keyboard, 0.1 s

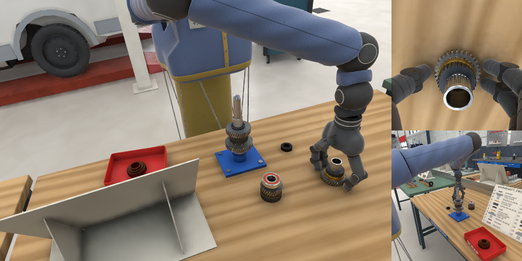R 329 609 562, 0 100 1, -40 0 92, 74, tips 0 -49 176, 15 47 178, -15 48 178. Base. Camera 631, -8 58 81, 99 13 0

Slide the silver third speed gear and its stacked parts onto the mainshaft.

> x9
